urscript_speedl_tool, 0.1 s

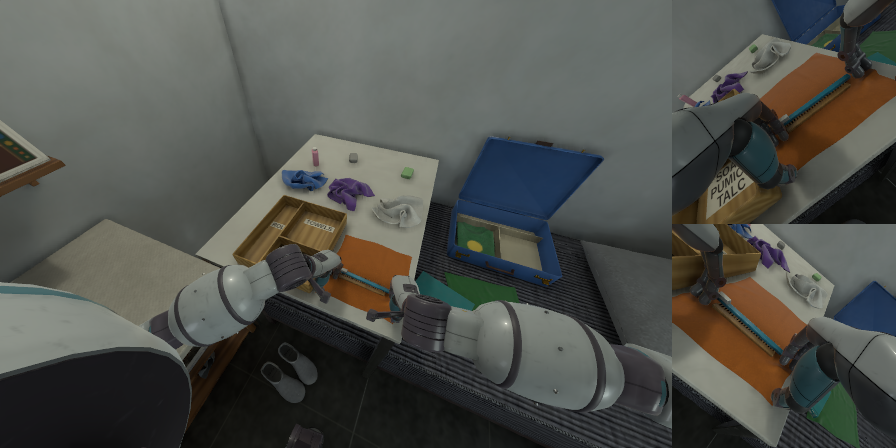R 174 664 258, 0 100 -1, 23 1 97, 45, tips 21 25 153, 30 91 155, 6 91 154. L -27 664 338, -1 100 -2, -54 -2 -84, 46, tips 21 -25 153, 30 -91 154, 6 -91 155. Base. Head 22 49. Camera 690, 0 75 66, 100 0 0

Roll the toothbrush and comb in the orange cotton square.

speedl(in_tool([0.001, 0.001, 0.020, 0.00, 0.00, 0.00]), a=5) # right
rq_move(159) # right
set_thumb([0.000, 0.000, 0.000]) # right
set_index([0.000, 0.000, 0.000]) # right
set_middle([0.000, 0.000, 0.000]) # right
speedl(in_tool([-0.001, -0.001, 0.021, 0.00, 0.00, 0.00]), a=5) # left
rq_move(157) # left
set_thumb([0.000, 0.000, 0.000]) # left
set_index([0.000, 0.000, 0.000]) # left
set_middle([0.000, 0.000, 0.000]) # left
set_base([0.000, 0.000, 0.00])
set_head([0.00, 0.00])
